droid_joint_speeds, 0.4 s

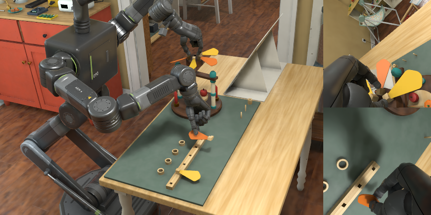R joints 87 24 -73 85 -113 89 141, 575 -115 94, 29 -54 -79, 9 84 -54, 0, tips 15 41 123, 16 52 125, 7 45 63, -10 43 56, -22 42 51. L joints 142 26 -110 110 89 -95 86, 463 137 288, -5 27 -96, -96 -28 -3, 11, tips 15 -29 124, 15 -65 125, 6 -44 73, -10 -41 66, -22 -39 59. Torso joints 211. Base. Camera 1084 -1247 955, -42 74 -52, 89 45 -8

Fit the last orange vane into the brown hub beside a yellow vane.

[0.06, 0.14, -0.18, 0.65, -0.21, -0.17, -0.38, 1.00, 0.000, 0.000, 0.000, 0.000, 0.000, 0.000, 0.000, 0.000, 0.000, 0.000, 0.000, 0.000, 0.000, 0.000, 0.000, -0.09, -0.44, 0.10, -0.70, 0.19, 0.00, -0.76, 0.87, 0.000, 0.000, 0.000, 0.000, 0.000, 0.000, 0.002, 0.000, 0.003, 0.000, 0.000, 0.000, 0.000, 0.000, 0.000, -0.001, 0.000, 0.000, 0.000]
